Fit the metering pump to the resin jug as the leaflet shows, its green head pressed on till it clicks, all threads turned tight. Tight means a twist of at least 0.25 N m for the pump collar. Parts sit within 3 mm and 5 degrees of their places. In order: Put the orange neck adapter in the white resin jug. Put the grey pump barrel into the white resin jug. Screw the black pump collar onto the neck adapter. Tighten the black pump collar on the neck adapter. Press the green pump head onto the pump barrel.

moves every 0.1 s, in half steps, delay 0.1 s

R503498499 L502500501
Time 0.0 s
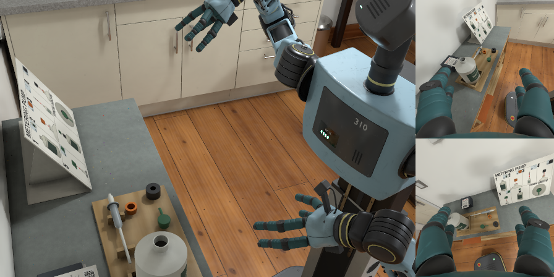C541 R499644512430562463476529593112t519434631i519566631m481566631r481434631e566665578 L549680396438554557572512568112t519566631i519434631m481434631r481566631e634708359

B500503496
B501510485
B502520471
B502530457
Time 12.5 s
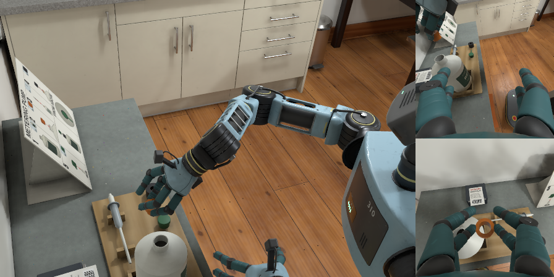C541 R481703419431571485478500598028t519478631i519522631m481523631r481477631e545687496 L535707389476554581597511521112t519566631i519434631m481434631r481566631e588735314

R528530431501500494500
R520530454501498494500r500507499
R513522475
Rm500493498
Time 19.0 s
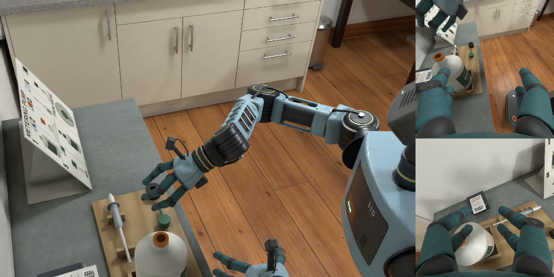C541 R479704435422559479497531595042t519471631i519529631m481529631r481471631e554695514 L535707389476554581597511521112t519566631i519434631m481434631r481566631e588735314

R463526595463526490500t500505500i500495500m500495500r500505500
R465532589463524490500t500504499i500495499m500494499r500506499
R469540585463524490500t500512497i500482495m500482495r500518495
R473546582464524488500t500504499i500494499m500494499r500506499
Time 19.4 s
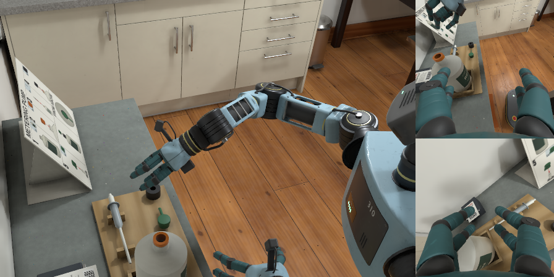C541 R472708451422559477513550585030t519477631i519523631m481523631r481477631e561699522 L535707389476554581597511521112t519566631i519434631m481434631r481566631e588735314

R477550577464526488500t500499501i500502501m500502501r500498501
R479556574462526488500
R483560569462526488500
R486566566464524488500
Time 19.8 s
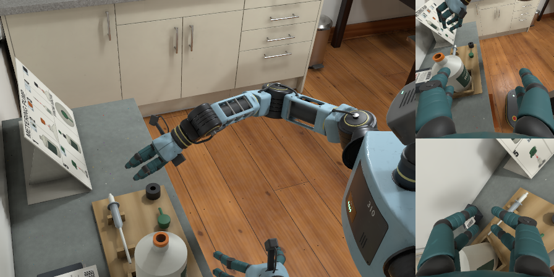C541 R467717464423560476529566569026t519479631i519521631m481521631r481479631e567702526 L535707389476554581597511521112t519566631i519434631m481434631r481566631e588735314

R488570562464524488500t500499500
R487576560464524488500
R483584558464526488500
R479590554464526487500
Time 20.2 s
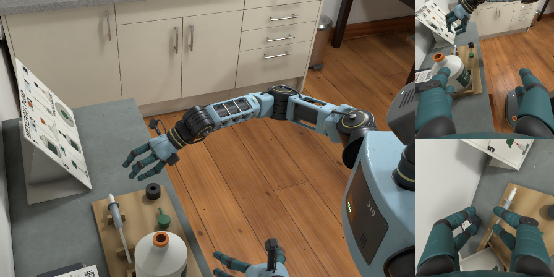C541 R464729474424560473543576549029t519477631i519523631m481522631r481478631e571706529 L535707389476554581597511521112t519566631i519434631m481434631r481566631e588735314

R473596547466524487500
R468598538470520489500e489530480
R465592526479516493500e481526474
R467578512487510494500e477526468
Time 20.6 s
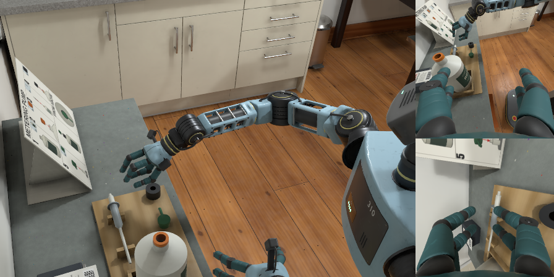C541 R459746482425560471554580527029t519477631i519523631m481522631r481478631e571711526 L535707389476554581597511521112t519566631i519434631m481434631r481566631e588735314

R472558503495506498500e476522470
R480540496
R489522495500502500500
hold
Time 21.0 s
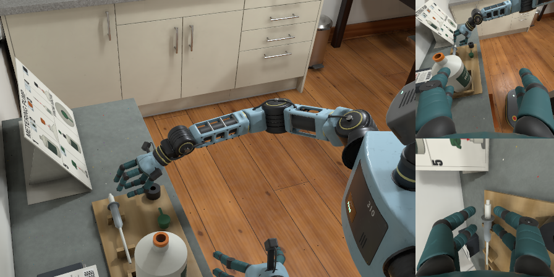C541 R454756483426560471556580522029t519477631i519523631m481522631r481478631e567714522 L535707389476554581597511521112t519566631i519434631m481434631r481566631e588735314

hold
hold
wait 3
R502496496
hold
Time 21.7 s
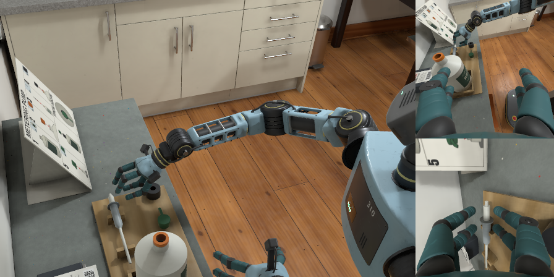C541 R454756482426560472556580522029t519477631i519523631m481522631r481478631e567715522 L535707389476554581597511521112t519566631i519434631m481434631r481566631e588735314

hold
hold
R492512494t500501500i500499500m500499500r500501500
R480526491t500504498i500494498m500493498r500506498
R469536486t500501500i500499500m500499500r500501500
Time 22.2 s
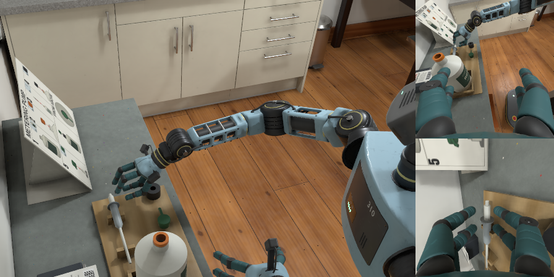C541 R453757482426560472556580521028t519478631i519522631m481522631r481478631e566715520 L535707389476554581597511521112t519566631i519434631m481434631r481566631e588735314

R464536487500500500500
R471530487t500499501
R478522490
R487512494
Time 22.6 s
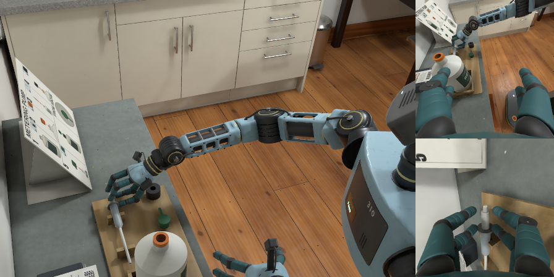C541 R447763479426561471557580521026t519479631i519521631m481521631r481479631e561717513 L534707389476554581597511521112t519566631i519434631m481434631r481566631e588735314

hold
hold
Rt500505500i500495500m500495500r500505500
hold
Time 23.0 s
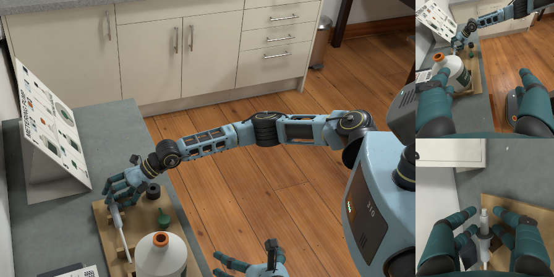C541 R445764479426560471557580521026t519479631i519521631m481521631r481479631e560718512 L535707389476554581597511521112t519566631i519434631m481434631r481566631e588735314

Rt500505500m500495500r500505500
Rt500505500i500495500m500495500r500505500
Rt500505500i500495500m500495500r500505500
Rt500505500m500495500r500505500
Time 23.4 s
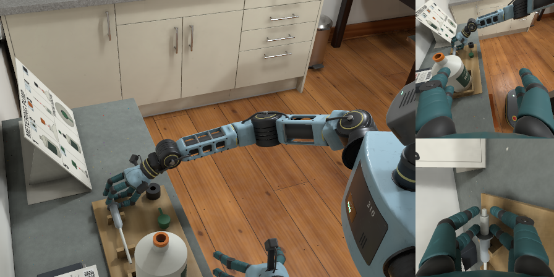C541 R445764479426560472557580521014t519485631i519515631m481515631r481485631e560718512 L535707389476554581597511521112t519566631i519434631m481434631r481566631e588735314

Rt500505500i500495500m500499500r500500499
Rt500505500i500495500m500500499r500500499
Rt500501500i500495500
Rt500503498i500495498m500492497r500507498
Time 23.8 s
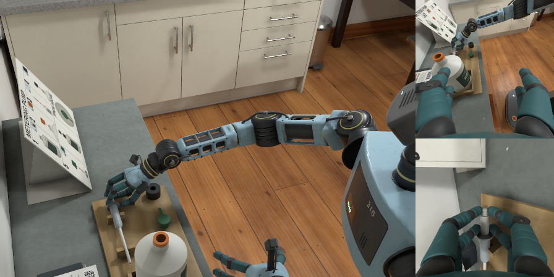C541 R445764479426560472557580521006t519490632i519512632m481515632r481485631e560718512 L535707389476554581597511521112t519566631i519434631m481434631r481566631e588735314

Rt500507496i500490495m500486495r500513496
Rt500511495i500486493m500482494r500517494
Rm500484494
hold
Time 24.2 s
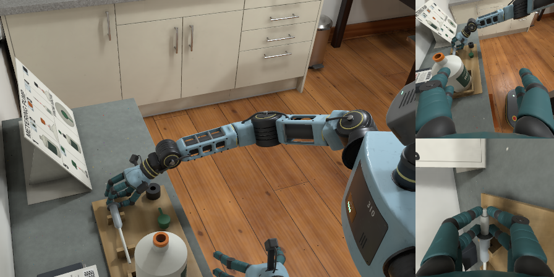C541 R445764479426560472557580521004t519490631i519510631m481513631r481487631e560718512 L535707389476554581597511521112t519566631i519434631m481434631r481566631e588735314

Rt500509496
R503498499
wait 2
R504472500
R506444501501498503500
R509406500504492506500
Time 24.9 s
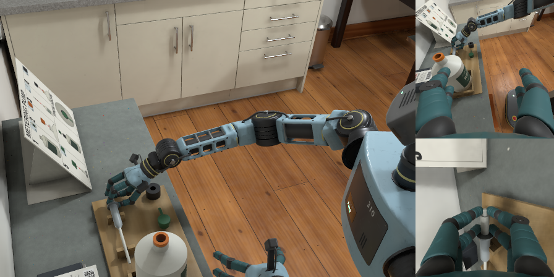C541 R446761479425560471556580522004t519491631i519510631m481513631r481487631e561716513 L534707389476554581597511521112t519566631i519434631m481434631r481566631e588735314

R512384497509486510500
R514368493513478515500
R515364491518474519500
R514368489520470524500
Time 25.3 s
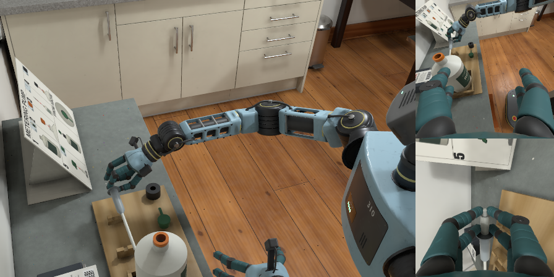C541 R447741478424557468547582532004t519491631i519510631m481513631r481487631e563710519 L535707389476554581597511521112t519566631i519434631m481434631r481566631e588735314

R512376488521468527500
R511388485523468528500
R509394484522468529500
R509402484522468529500
